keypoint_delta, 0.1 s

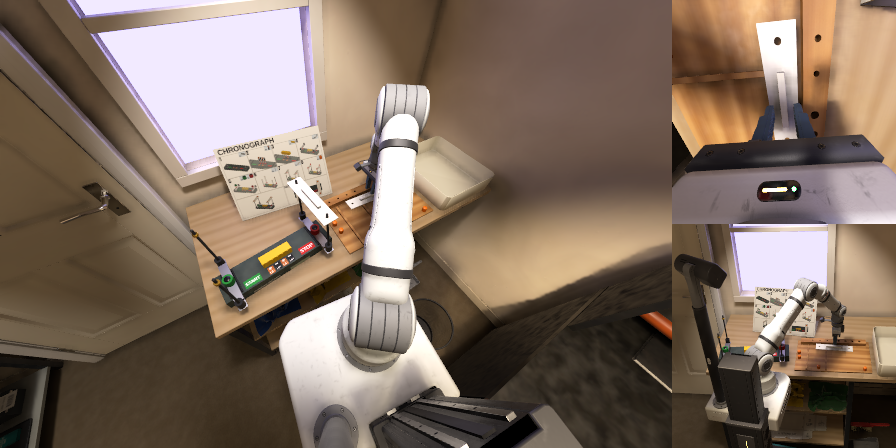R 152 707 709, -6 100 -3, -51 -1 86, 27. Base. Head -23 54. Camera 776, 0 81 59, 100 0 0

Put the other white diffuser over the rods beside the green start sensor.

R500502499500501500500501500 B500500500
